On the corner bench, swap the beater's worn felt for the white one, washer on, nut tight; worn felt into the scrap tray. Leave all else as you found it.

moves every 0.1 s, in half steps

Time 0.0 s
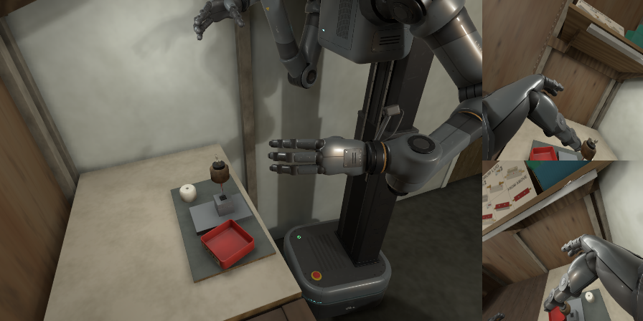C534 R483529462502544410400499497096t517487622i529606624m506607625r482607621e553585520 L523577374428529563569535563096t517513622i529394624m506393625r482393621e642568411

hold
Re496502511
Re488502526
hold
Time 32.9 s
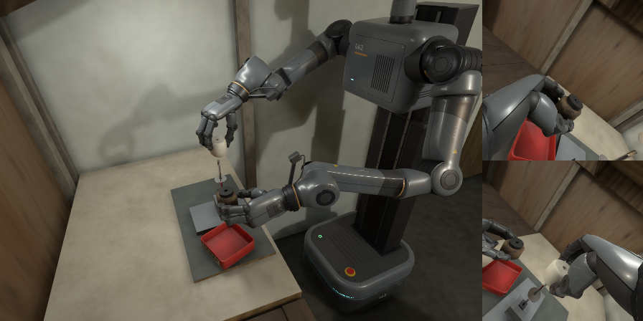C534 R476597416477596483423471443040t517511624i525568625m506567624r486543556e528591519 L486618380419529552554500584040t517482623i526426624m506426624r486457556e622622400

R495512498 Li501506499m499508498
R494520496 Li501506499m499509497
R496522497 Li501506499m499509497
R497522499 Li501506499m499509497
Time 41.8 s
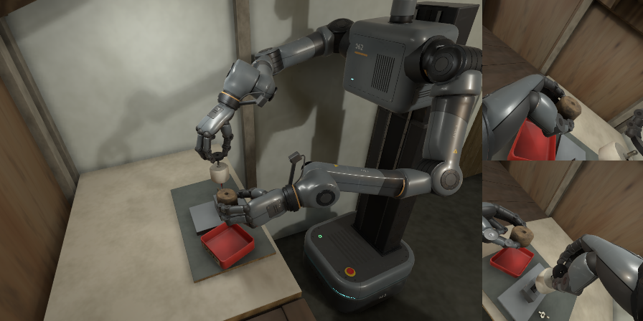C534 R475605415496600497419495441028t516521624i525565625m506566624r486543556e521571518 L486618380419529552554500584040t517482623i526426624m506426625r486457556e622621401

R500510500 Li501507499m499508497
R500508500 Li501507499m499508497
R501508502 Lt501485498i501506499m499508498
R501510502 Li501506499m499508498
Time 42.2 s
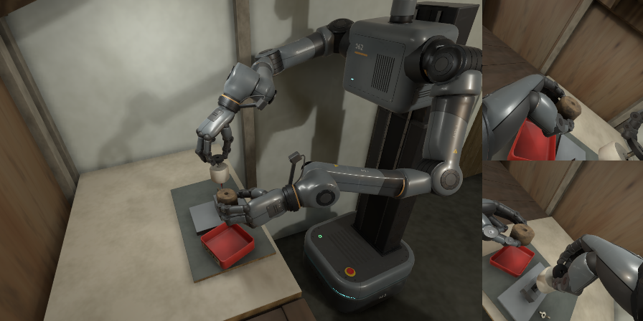C534 R475607415496600497419495441028t516521624i525565625m506566624r486543556e521572518 L486618380419529552554500584040t517482623i526426624m506426624r486457556e622621401

R500510500 Li501506499m499508498
R500510500 Li501506499m499508497
R500510500 Li501506499m499508498
R502512499 Li501506499m499508498
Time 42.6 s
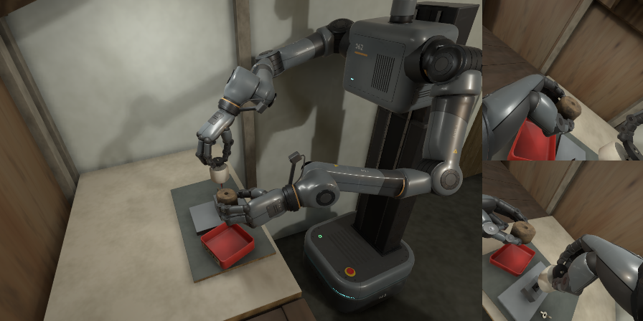C534 R475609415496600497419495441028t516521624i525565625m506566624r486543556e521573518 L486618380419529552554500584040t517483623i526426624m506426624r486457556e622621401

R500510500 Li501506499m499508498
R500510500 Li501506499m499508498
R500510500 Lt500485497i501506499m499508498
R503510501 Li501506499m499508498
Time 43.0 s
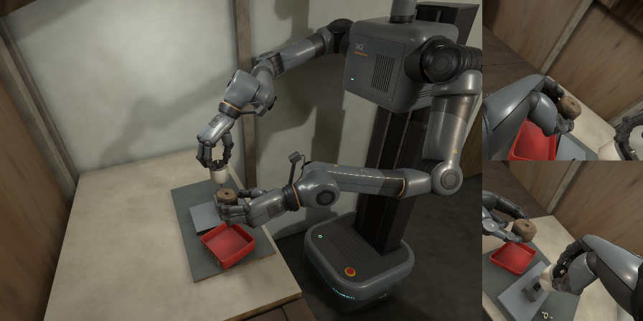C534 R475611415496600497419495441028t516521624i525565625m506566624r486543556e522574518 L486618380419529552554500584040t517482623i526426624m506426624r486457556e622621401

R501508502t502513498i500495499m500494498 Li501506499m499508498
R498498501t502514497i500494499m500493498 Li501506499m499509497
Rt502515497 Li501506499m499509497
Rm500493497 Lt502485497i501506499m499509497
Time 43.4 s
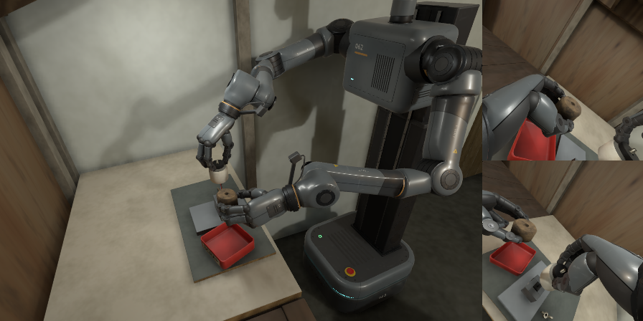C534 R475612415496600497419495441027t517521624i525565625m506566625r486543556e522574518 L486619380419529552554500584040t516483623i526426624m506426624r486457556e622622401

Ri499493498 Li501506499m499508498
Li501506499m499508498
Li501506499m499508498
Rt501511497i500495498m500495498 Li501506499m499508498
